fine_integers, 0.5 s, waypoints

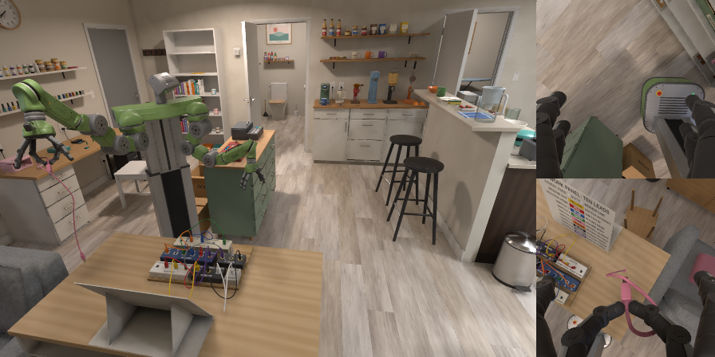R 527 -589 1397, 32 -8 -95, -25 -97 0, 126, tips 18 -83 142, 18 82 143, -18 10 145, -18 -8 143. L 363 384 941, 0 0 -100, 0 -100 0, 126, tips 18 74 147, 18 -74 147, -18 -74 147, -18 74 147. Base. Camera 1822 -496 1775, -75 51 -43, 58 81 -4
52660,-58882,139691,30369,-3877,5110,12610,1823,-8341,14189,1842,8191,14303,-1842,988,14470,-1842,-842,14312,36322,38382,94070,-31406,10,25,12610,1842,7400,14657,1842,-7408,14653,-1842,-7408,14653,-1842,7407,14654,0,0,0

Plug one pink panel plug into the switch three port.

52641,-58880,139734,30372,-3878,5112,12569,1823,-8285,14290,1842,8212,14293,-1842,-346,13899,-1842,557,13641,36277,38359,94095,-31417,14,6,12610,1842,7401,14657,1842,-7409,14653,-1842,-7409,14653,-1842,7408,14653,-22,-19,-1
